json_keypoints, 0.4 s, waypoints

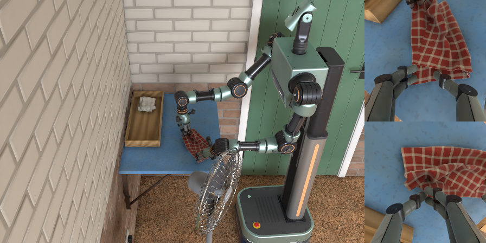R 592 -93 880, -6 4 -100, -55 83 7, 0, tips 0 -7 146, 12 6 148, -12 6 147. L 503 70 841, 34 -53 -78, -93 -33 -18, 31, tips 0 25 145, 12 -24 146, -12 -24 147. Base. Camera 715 1591 2322, -5 -78 -63, -100 7 -1
{"right": {"points": [599.8, -97.9, 1000.0, 597.6, -101.7, 879.7, 586.6, -85.0, 881.0], "thumb": [0.0, -7.0, 146.1], "index": [11.5, 5.6, 147.7], "middle": [-11.5, 6.2, 147.3]}, "left": {"points": [462.9, 133.0, 934.7, 479.3, 61.5, 836.4, 526.9, 78.4, 845.4], "thumb": [0.0, 24.7, 145.4], "index": [11.5, -23.6, 146.3], "middle": [-11.5, -23.9, 146.9]}, "base": [0.0, 0.0, 0.000]}

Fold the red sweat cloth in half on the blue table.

{"right": {"points": [600.1, -97.8, 999.7, 597.9, -101.6, 879.3, 586.9, -84.9, 880.7], "thumb": [0.0, 6.2, 140.1], "index": [11.5, -4.9, 143.1], "middle": [-11.5, -2.7, 143.5]}, "left": {"points": [469.7, 132.3, 933.7, 482.1, 62.5, 833.6, 530.2, 78.9, 841.3], "thumb": [0.0, 25.1, 146.0], "index": [11.5, -23.8, 147.1], "middle": [-11.5, -23.5, 146.8]}, "base": [0.1, 0.1, 0.000]}
